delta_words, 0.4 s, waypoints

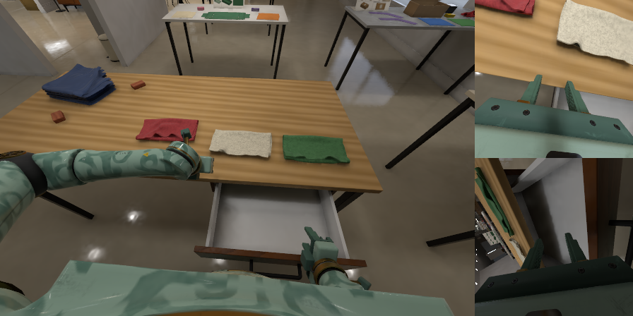R 215 564 119, 6 70 71, -7 71 -70, 44. L -124 496 341, 5 85 52, 100 -1 -9, 47. Base. Camera 1421, 0 80 60, 100 0 0

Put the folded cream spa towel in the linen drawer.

R left 11 up 20 away 96 tipnear 8 ccw 19 tipright 15 open 3 L right 15 down 5 away 37 tipnear 6 cw 1 tipleft 1 B500500500
